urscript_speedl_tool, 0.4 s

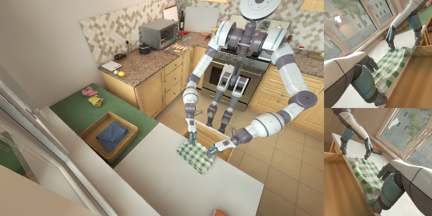R 207 1046 672, -4 96 -27, -7 -27 -96, 90, tips 21 3 154, 30 113 155, 5 113 155. L 362 1049 534, -26 96 -10, 91 28 29, 90, tips 21 -3 153, 30 -113 155, 6 -114 154. Base. Camera 1859, -3 71 70, 100 4 0

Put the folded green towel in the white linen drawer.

speedl(in_tool([-0.001, -0.014, 0.014, -0.34, -0.05, 0.20]), a=5) # right
rq_move(62) # right
set_thumb([0.000, 0.000, 0.000]) # right
set_index([0.000, 0.000, 0.000]) # right
set_middle([0.000, 0.000, 0.000]) # right
speedl(in_tool([-0.002, 0.015, 0.012, 0.34, -0.06, -0.20]), a=5) # left
rq_move(60) # left
set_thumb([0.000, 0.000, 0.000]) # left
set_index([0.000, 0.000, 0.000]) # left
set_middle([0.000, 0.000, 0.000]) # left
set_base([0.000, 0.000, 0.000])
